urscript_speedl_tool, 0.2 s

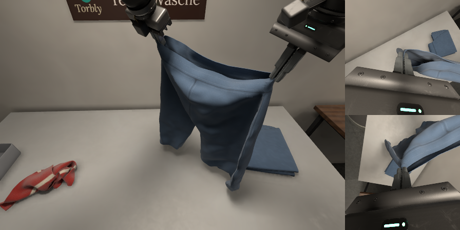R 231 176 327, -8 98 20, -64 -21 74, 2. L -38 177 544, 26 81 53, 79 14 -60, 2. Base. Head 0 42. Camera 706, 0 67 74, 100 0 0

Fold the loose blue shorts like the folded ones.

speedl(in_tool([0.024, -0.050, -0.009, 0.13, 0.01, 0.40]), a=5) # right
rq_move(255) # right
speedl(in_tool([0.104, 0.064, 0.068, 0.01, 0.17, 0.47]), a=5) # left
rq_move(252) # left
set_base([0.000, 0.000, 0.00])
set_head([0.00, 0.00])
